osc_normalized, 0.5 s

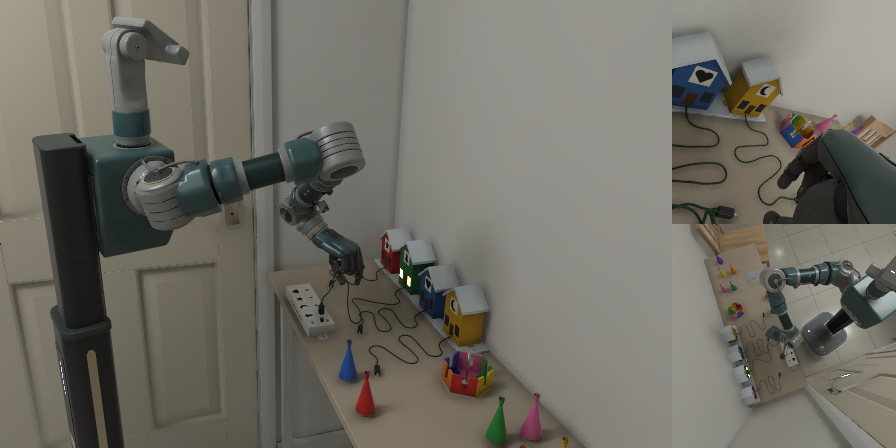R 500 -168 141, 8 -21 -98, 50 -84 22, 13, tips 15 27 124, 15 67 126, 7 43 74, -10 40 66, -22 39 60. Base. Camera -304 -1276 829, 53 77 -37, 83 -56 3

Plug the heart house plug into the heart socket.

[0.125, -0.092, -0.237, -0.175, 0.467, 0.199, 0.75, 0.000, 0.000, 0.000, 0.000, 0.000, 0.000, 0.000, 0.000, 0.000, 0.000, 0.000, 0.000, 0.000, 0.000, 0.000, 0.000, 0.000, 0.000]
